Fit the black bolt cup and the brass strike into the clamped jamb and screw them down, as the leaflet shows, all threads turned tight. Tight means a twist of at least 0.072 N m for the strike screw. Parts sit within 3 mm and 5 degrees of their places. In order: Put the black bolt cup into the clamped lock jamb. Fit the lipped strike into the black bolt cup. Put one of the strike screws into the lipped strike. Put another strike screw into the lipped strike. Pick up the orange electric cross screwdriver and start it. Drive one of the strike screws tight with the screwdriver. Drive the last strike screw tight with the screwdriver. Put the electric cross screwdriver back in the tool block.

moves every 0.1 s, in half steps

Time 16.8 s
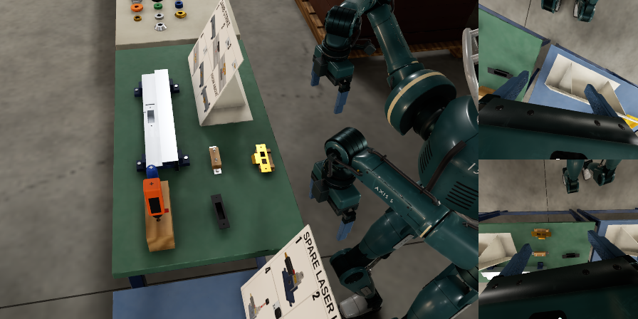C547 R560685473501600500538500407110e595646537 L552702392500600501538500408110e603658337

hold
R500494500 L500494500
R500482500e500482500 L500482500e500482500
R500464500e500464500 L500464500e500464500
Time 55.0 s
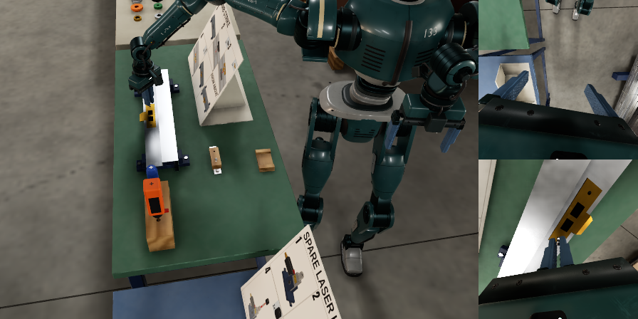C547 R426753546500600500443500418008e485652557 L599673418500600501600500492110e671629439

R501516502
R500516500
R500512500
R500512500
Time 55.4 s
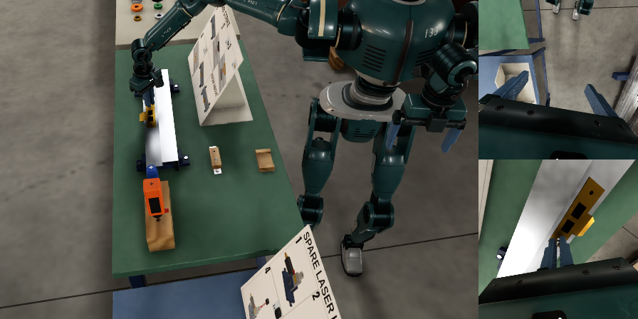C547 R427755546500600500443500418008e485653556 L599673418499600501600501492110e671629439

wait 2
R500506500
R500500500
R500490500
R500480500
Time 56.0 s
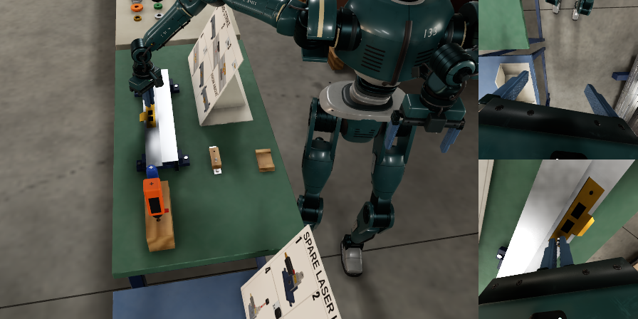C547 R427754546500600500443500418008e485653557 L599674418500600501600500492110e671629439

R500476500
R500482500
hold
R500498500
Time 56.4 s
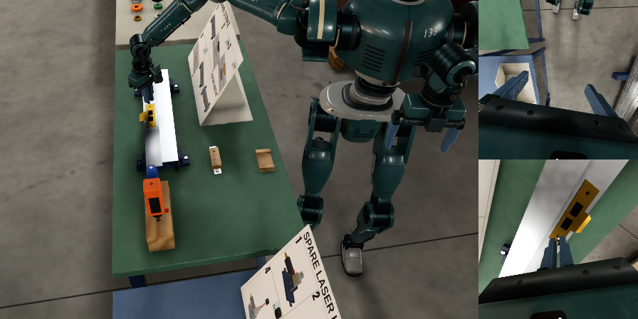C547 R427751546500600500443500418008e486650557 L599673418500600501600500492110e671629439

hold
hold
R500504500
R500510500
R500516500
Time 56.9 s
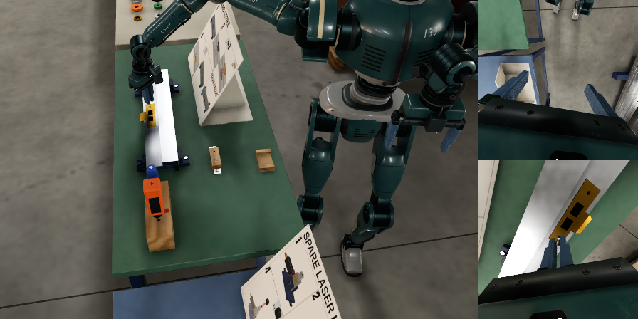C547 R427752546500600500443500418008e485651557 L599673418500600501600500492110e671629439

R500518500
R500514500
R501508502
R501504502
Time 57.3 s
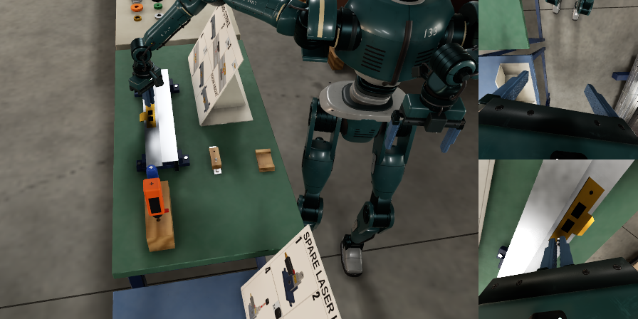C547 R427754546500600500443500418008e485653556 L599673418500600501600500492110e671629439

hold
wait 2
R500502500
hold
R500504500
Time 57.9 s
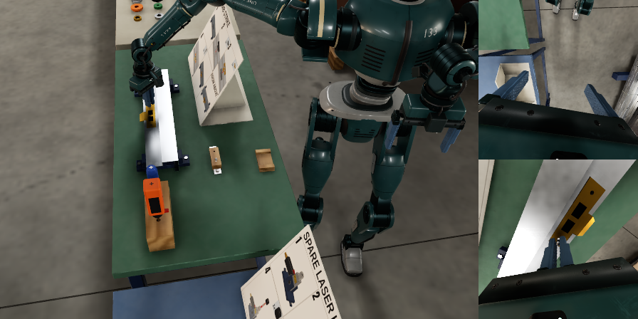C547 R427755546500600500443500418008e485653556 L599673418500600501600500492110e671629439

R500506500
R500508500
hold
R500506500
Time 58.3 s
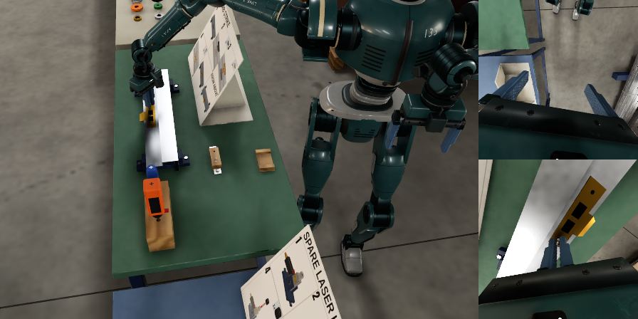C547 R427756546500600500443500418008e485653556 L599673418500600501600500492110e671629439

hold
hold
hold
hold
R500502500
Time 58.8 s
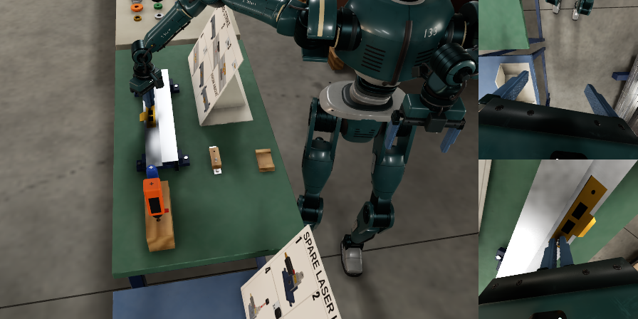C547 R427756546500600500443500418008e485654556 L599673418500600501600500492110e671629439

R500504500500500500510
hold
hold
hold
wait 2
